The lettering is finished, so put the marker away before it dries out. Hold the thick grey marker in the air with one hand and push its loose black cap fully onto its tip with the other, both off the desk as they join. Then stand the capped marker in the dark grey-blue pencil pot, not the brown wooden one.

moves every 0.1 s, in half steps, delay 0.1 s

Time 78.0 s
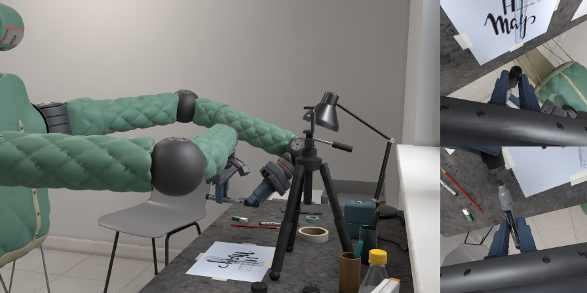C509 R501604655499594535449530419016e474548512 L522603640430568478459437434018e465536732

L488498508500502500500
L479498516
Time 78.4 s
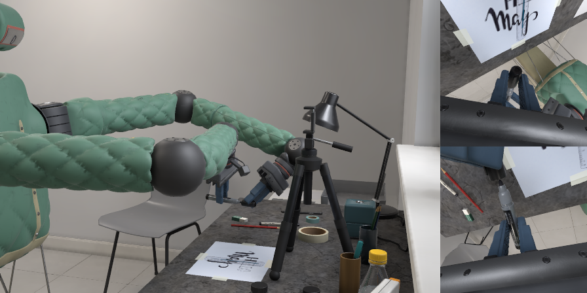C509 R501604655499594535449530419016e475548512 L520603643430568478458437435018e464537733

L482496509
L487496506
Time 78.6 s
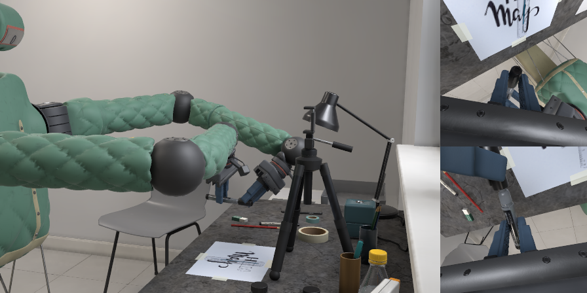C509 R501603655499594535449530419016e474548512 L518603644430568478458437435018e461537735

L491498501
L493500497
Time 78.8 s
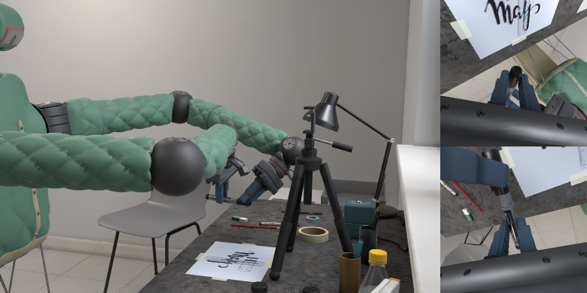C509 R501604655499594535449530419016e474548512 L517603644430568478458436435018e460537736

hold
L494500499
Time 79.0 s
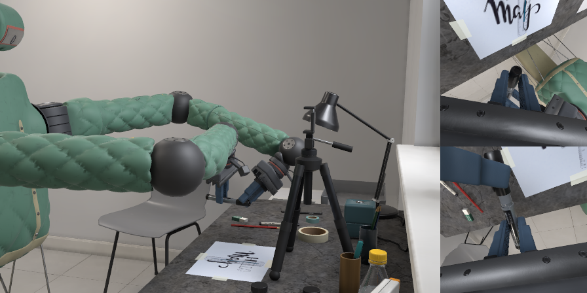C509 R501604655499594535449530419016e474549512 L516603644430568478459436435018e460538736

L493498500
L492496503
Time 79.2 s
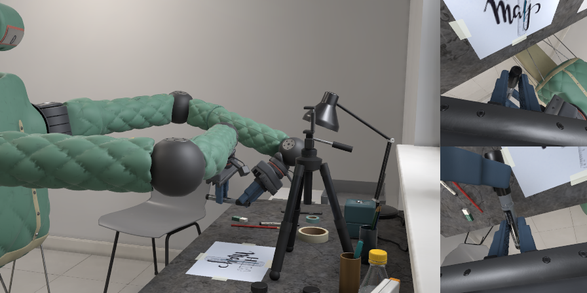C509 R501604655498594535449530419016e474549512 L516603644430568478459436435018e460538736

R499496498499500498500
hold
